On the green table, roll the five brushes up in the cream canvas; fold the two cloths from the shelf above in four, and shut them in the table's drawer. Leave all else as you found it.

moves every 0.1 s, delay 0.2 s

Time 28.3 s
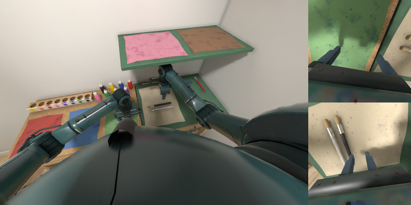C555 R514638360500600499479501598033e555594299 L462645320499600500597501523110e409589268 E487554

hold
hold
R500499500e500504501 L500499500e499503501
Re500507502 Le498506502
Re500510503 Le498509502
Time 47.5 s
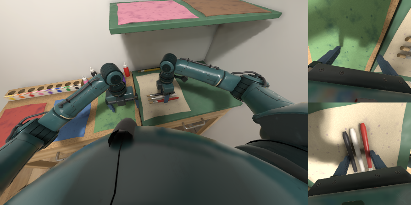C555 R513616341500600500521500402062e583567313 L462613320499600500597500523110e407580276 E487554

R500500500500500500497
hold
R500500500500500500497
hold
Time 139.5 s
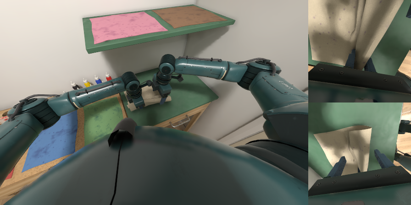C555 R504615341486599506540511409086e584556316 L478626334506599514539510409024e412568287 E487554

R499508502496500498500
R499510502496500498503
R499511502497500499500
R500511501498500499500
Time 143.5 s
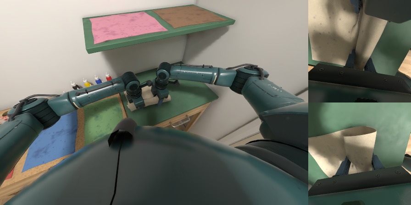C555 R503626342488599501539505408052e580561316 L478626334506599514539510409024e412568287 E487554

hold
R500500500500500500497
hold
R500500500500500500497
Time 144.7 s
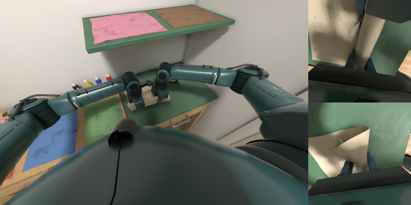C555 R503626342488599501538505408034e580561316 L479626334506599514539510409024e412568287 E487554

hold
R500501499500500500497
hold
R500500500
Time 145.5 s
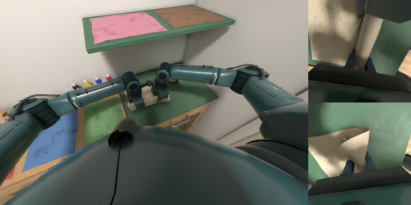C555 R503626342488599501538506408029e580562316 L478626334506599513539510408024e412568287 E487554

R500500500499499499500
R500500499498499499500 L500500500498500499500
R500499499496499498497 L500500500495500498500
R501499499492500496500 L500500500491500497500
R501498499488500495497 L500499499488499496500
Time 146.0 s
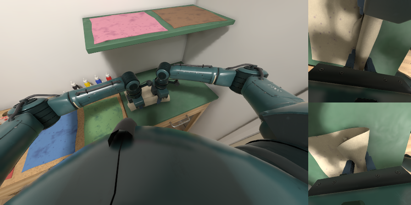C555 R503626342489599500539504408029e580561317 L478626334507599512539509408024e412568287 E487554

R501498499487499494500 L501499499487499495500
R500497498486499494500 L501498499486500494500e507498504
R500497498486499494500 L501498499485500493500
R500497499489499496500 L501497499488500495500
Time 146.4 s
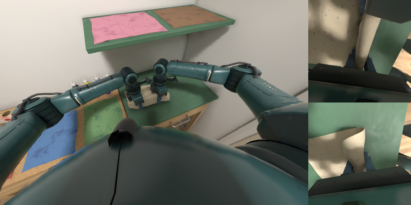C555 R504626342497598483539485409025e572561319 L479626333513599494539489409024e415568288 E487554

R500499499494500498500
hold
hold
R500500500 L500500500500500500500
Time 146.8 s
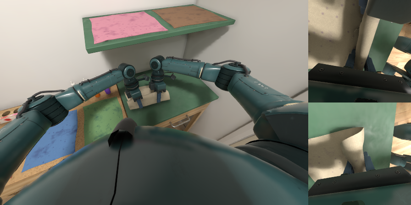C555 R504625342501595470538472412025e567561320 L479625333519596481538475411024e417567289 E487554

R500500500498500499500 L500500500497500499500
R500499500495500498497 L500499499494500497500
R500498500491500497509 L501498499492500495500
R500498499489500495490 L501498499489499494500
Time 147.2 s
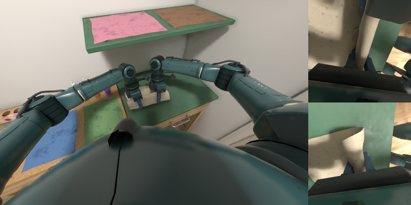C555 R504625342502595468537469412025e566561321 L479625333520596478537472412024e418567290 E487554

R500498499489500495500 L501498499488499494500
R500499500489500495500 L500498499487500495500
R500498500489500495505 L500498500487500495497
R500499500489500495500 L501499500488500495500
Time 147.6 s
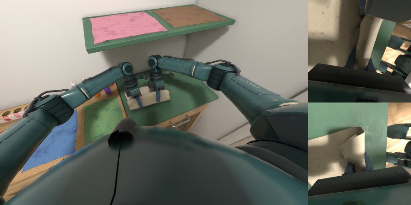C555 R504624341508589455535456417019e559561321 L479625332527590465535457417022e421568290 E487554

R500499500491500496500 L500499500490500496500
R500499500494500497500 L500499499494500498500
L500499499498500499500
R500500500
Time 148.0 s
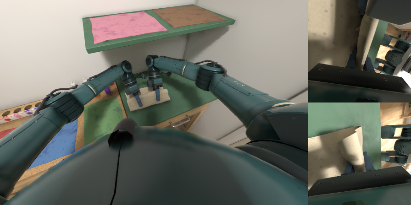C555 R504623341514580441531440426024e547562321 L479624332533580449532440426019e430567293 E487554

hold
R500500500 L500500500
R500499499501500501500 L500499499501500501500
R501499498502500501505 L501499498502500501506
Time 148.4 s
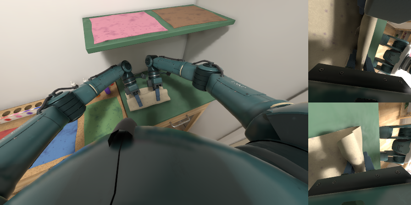C555 R504623341514579440531439427024e546562321 L479624332533579449531440427019e430567293 E487554

R502499497504500502500 L502499497504500501500
R502499497504500502507 L502499496504500502510
R502498496505500502500 L502498496505500502500
R502498495505500502509 L501498496505500502509
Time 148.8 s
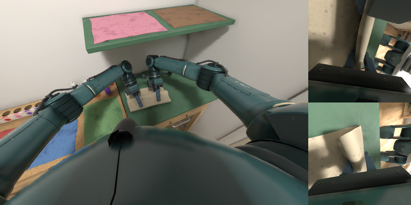C555 R505623340512582444532444424036e552562321 L480623331532582453533444424033e427568292 E487554

R502498495506500502500 L501498495506500503500
R502499495506500503509 L502499494506500503511
R503499494506500503500 L503499494506500503500
R503499494506500503511 L503499494506500502513
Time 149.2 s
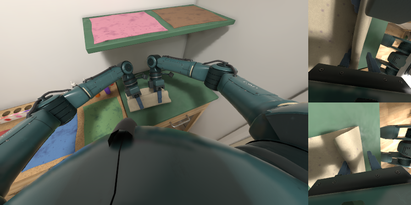C555 R505622338510587452534452419054e560562321 L480623329528587460535452419051e422569290 E487554

R502499494506500503500 L503500493506500502500
R502500493507500503512 L502500493507500503514
R503501493509500504500 L503501493509500504500
R504502493510500504509 L503502493510500504510
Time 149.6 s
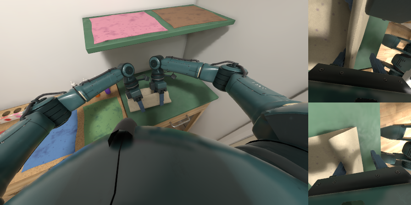C555 R506622336506592460536461415074e568562320 L482622326525592469536461415073e417569288 E487554

R503503493511500505500 L503504493511500505500
R503505493511500505508 L502504494512500505508
R503505493511500505500 L503505493511500505500
R502504494511500505507 L503505494511500504507
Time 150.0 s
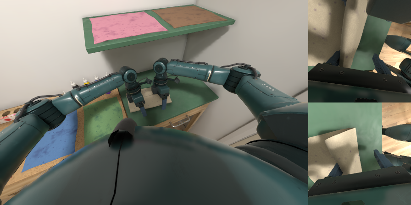C555 R508623333500596474538476411087e575562318 L483624324519596482538476411087e414570287 E487554

R501504496509500504500 L502504495509500504500
R501504497507500503500 L501503497507500503500
R501503498505500502500e508498497 L500503499505500502500
R501503499504500502500 L500503499504500502500
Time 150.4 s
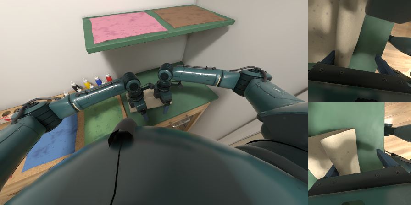C555 R508625331493599489539493408098e584563314 L484625321513599498539493408098e412570285 E487554

R501502500504500502500 L500503499504500502500
R501503499503500501500 L501503499504500502500
R500501499502500501500
hold
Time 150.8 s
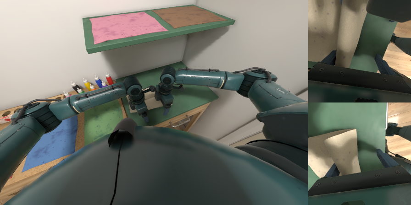C555 R509626330491599495539499408098e586563313 L484627321510599504539500408098e412571285 E487554

R500500500
hold
hold
hold
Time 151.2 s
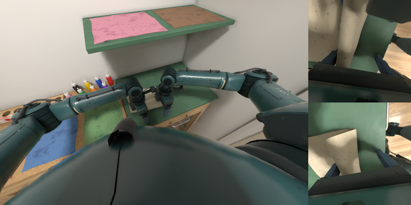C555 R509626330490599496539500408098e587563313 L484627321510599504539500408098e412571285 E487554

hold
hold
hold
hold
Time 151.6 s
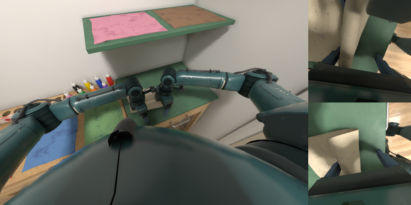C555 R509626330490599496539500408098e587563313 L484627321510599504539500408098e412571285 E487554

hold
hold
hold
hold
hold
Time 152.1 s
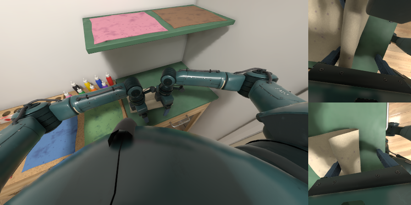C555 R509626330490599496539500408098e586563313 L484627321510599504539500408098e412571285 E487554

hold
hold
hold
hold
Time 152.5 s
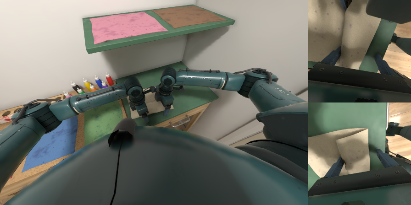C555 R509626330490599496539500408098e586563313 L484627321510599504539500408098e412571285 E487554

hold
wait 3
R500500501
R499499502
R498498504501500500500
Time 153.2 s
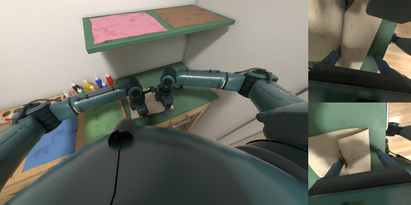C555 R509626330490599496539500408098e586563313 L484627321510599504539500408098e412571285 E487554

R498496504
R499490503503500501500
R499483502504500501500
R500477500506500502500
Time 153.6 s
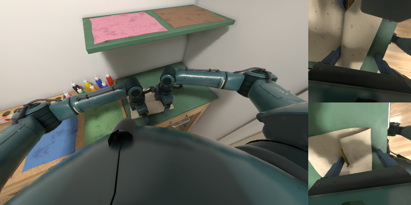C555 R508625331490599497539501408098e586562313 L484627321510599504539500408098e412571285 E487554

R500475500506500503495
R500476501507500503500
R498480504507500503480
R495487509507500503500
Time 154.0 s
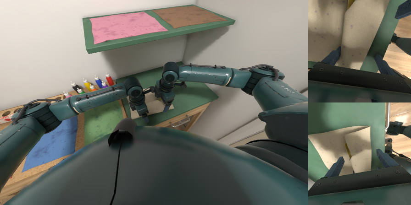C555 R508617332487599504539509408097e589559313 L484627321510599504539500408098e412571285 E487554

R494492515508500503476
R493496518508500503500
R492497519508500504477
R491499519507499503500
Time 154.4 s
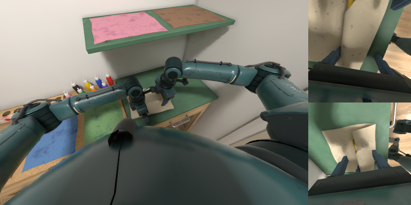C555 R507610335483597515538521410069e590557313 L484627321510599504539500408098e412571285 E487554

R491500520505499502482
R491502521504500502500
R492503521503501501490
R493506517499500500500e489498506
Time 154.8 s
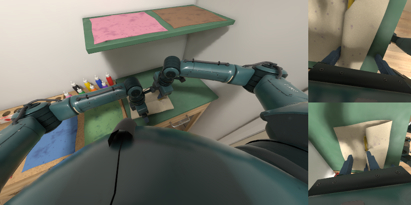C555 R503610344479595524538531413037e588558314 L484627321510599504539500408098e412571285 E487554

R494508514496500498500
R496511510492500496500
R498514505489500495500
R499515503487500495500
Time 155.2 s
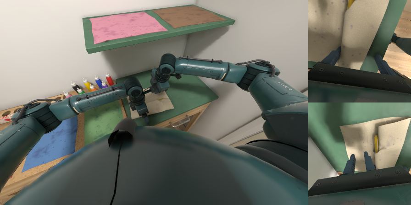C555 R500612351479595523538530412027e583558316 L484627321510599504539500408098e412571285 E487554

R499515503487500495500
R499514501489500495500
R500514499491500496500
R501513498492500497500
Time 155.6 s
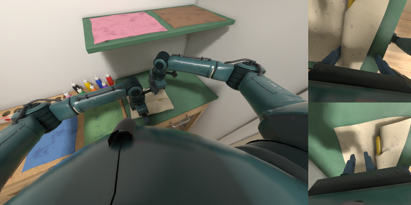C555 R499619353487599504539509408027e573559319 L484627321510599504539500408098e412571285 E487554

R501512498493500497500
R501509496495500498500
R503507495
R503503493499500499500
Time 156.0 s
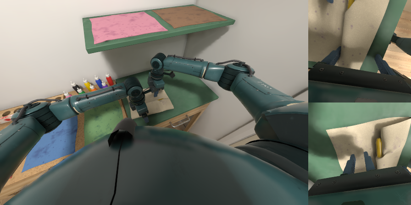C555 R499624352492599493540497408027e569561320 L484627321510599504539500408098e412571285 E487554

R503501492
R503500492
R504501493
R503500495
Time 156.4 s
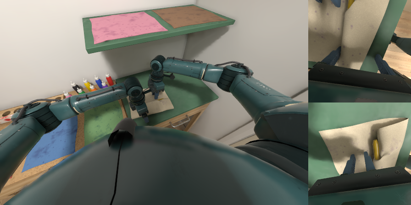C555 R500625350493599491540495408027e570562319 L484627321510599504539500408098e412571285 E487554

R502500496
hold
hold
hold
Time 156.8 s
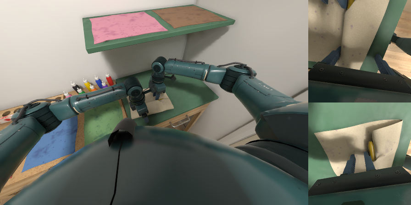C555 R501626347493599491540495408027e572562319 L484627321510599504539500408098e412571285 E487554

R498499503499500500500
R497498506
R495496511497500499500
R493495514496500499506
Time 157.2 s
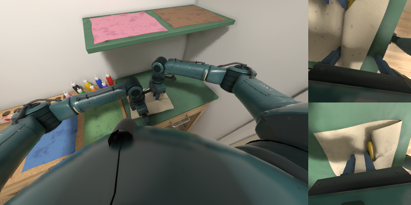C555 R501626348493599491539494408027e572562319 L484627321510599504539500408098e412571285 E487554

R492495516495501498500
R492496515494501497508
R491496515492500497500
R490497514492500497507
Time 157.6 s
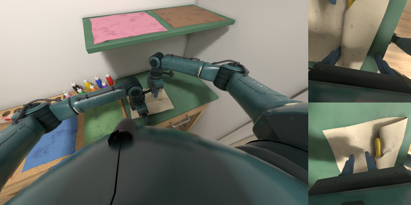C555 R499624353495599485539489409033e565561321 L484627321510599504539500408098e412571285 E487554

R491498514492500496500
R492498513493500496503
R493497511495500497500
R495498507497500498500
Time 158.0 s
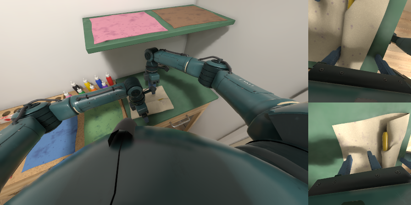C555 R495622360500596472538474411049e544558322 L484627321510599504539500408098e412571285 E487554

R498499504498500499500
hold
hold
hold
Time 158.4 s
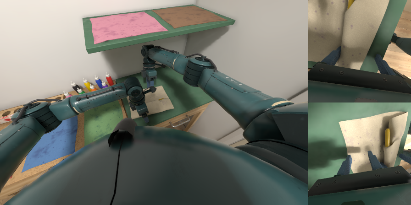C555 R493622362502595467537469412049e536556321 L484627321510599504539500408098e412571285 E487554

R504500499501500500496 L499500500
R508499496502500501487 L498500499500500499500
R513499493502500502500 L498499499499500498500
R517498491502500502490 L498498499499500498500
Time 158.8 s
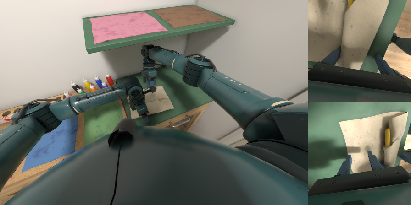C555 R493622362502595468537469412045e537556321 L484627321510599504539500408098e412571285 E487554

R519497490503500502500 L497498500499500498500e494497499
R519497489503501502490e540500500 L496499500499500498500
R519497489503501503500 L496499499500500498500
R520496490503500503491 L496499499500500497500
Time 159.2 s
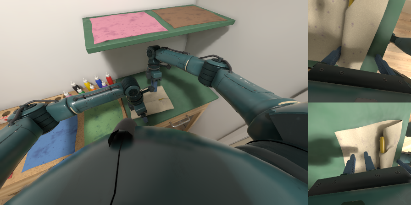C555 R501620358499596473538475411022e558558322 L483626320513599503539497408098e409570284 E487554

R520497489502500502500 L495499499500500497500
R519497489502500502492 L494499499500500497500
R517499489502500502500 L494500498500500497500
R516501489503500502500 L495500498500500497500
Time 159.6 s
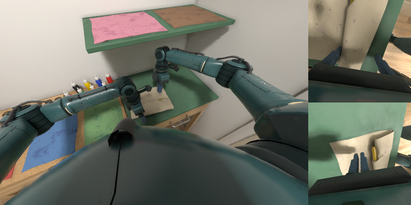C555 R509619354496597477538480410003e572558320 L481626320517599503539496408098e405570282 E487554

R513503489 L495500498
R510505489502500501500 L496500499501500498500
R506507490
R505507491501500501500 L499500500
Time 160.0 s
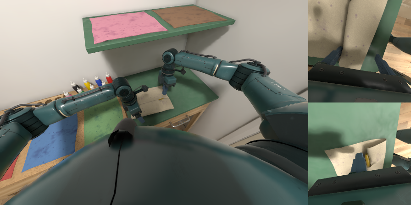C555 R515620349494598480539484409000e582559317 L478625319520598503539495408098e402571279 E487554

R503507494
R502508497501500500500 L500501500
R501507500
R500507500
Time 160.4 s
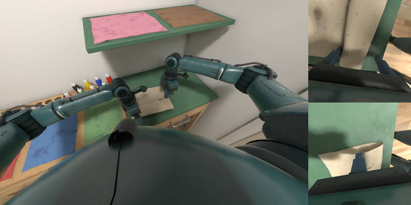C555 R517623346492598482539486409000e584561315 L478625319521598504539495408098e402571279 E487554

R500505500
R500504500
hold
hold
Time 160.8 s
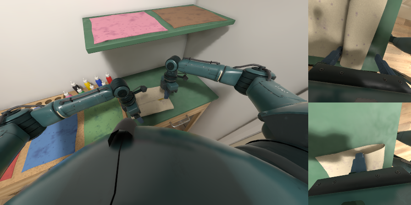C555 R517625346493598483539487409000e584561315 L478626319521598504539495408098e402571279 E487554

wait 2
L500501500
L500502500
L500503500
hold
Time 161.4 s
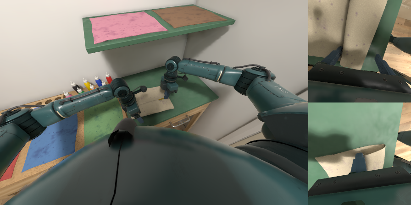C555 R517626346493598483539487409000e584561315 L478626319521598504539495408098e402571279 E487554

hold
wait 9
R498500500
R497500499
R496500498
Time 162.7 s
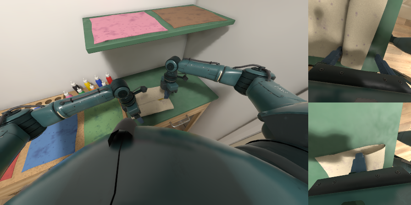C555 R517626346493598483539487409000e584561315 L478626319521598504539496408098e402571279 E487554

R495500498
R495501498
R495501498
R495500498
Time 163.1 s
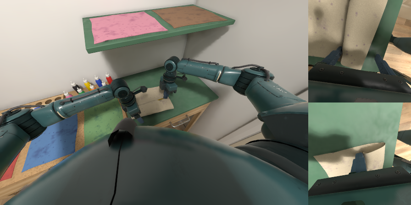C555 R516625345493598483539487409000e583562315 L478626319521598504539496408098e402571279 E487554

R494500498
R495500498
R495500498
R495500497
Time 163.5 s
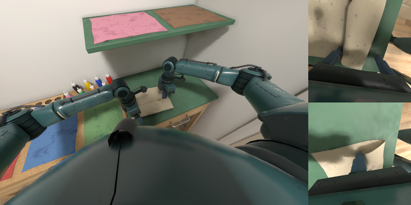C555 R513626344493598483539487409000e582562316 L478626319521598504539496408098e402571279 E487554

R495500497
R495500498
R495500498
R495500498
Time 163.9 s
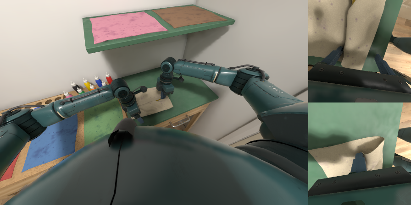C555 R511626343493598483539487409000e580563316 L478626319521598504539496408098e402571279 E487554

R495500498
R496501499
hold
hold
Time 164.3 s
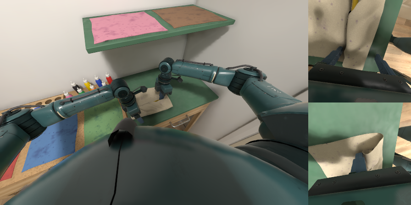C555 R509625342493598483539487409000e579563316 L478626319521598504539496408098e402571279 E487554

R500500500
hold
hold
R501499501499500500500
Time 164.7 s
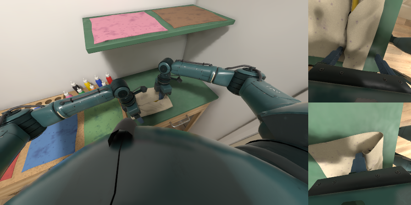C555 R509626342493598483539487409000e579563316 L478626319521598504539496408098e402571279 E487554

R503499502498500500500
R504498503498500499500
R505498504497500499510
R504496504496500499507
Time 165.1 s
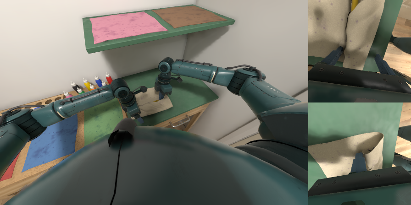C555 R509625342493598481539486409000e579563316 L478626319521598504539496408098e402571279 E487554

R502494504496500498511
R498491503495499496500
R496490502494499495514e484491508
R495490502493500495500
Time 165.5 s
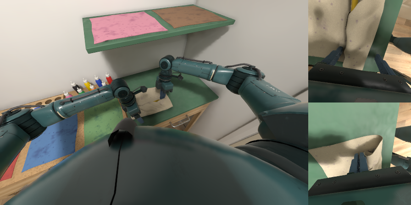C555 R511623344495597476538479410012e576561318 L478626319521598504539496408098e402571279 E487554

R495489502494500496505
R495491500494500496500
R494493499495499497500
R494496498497499497500
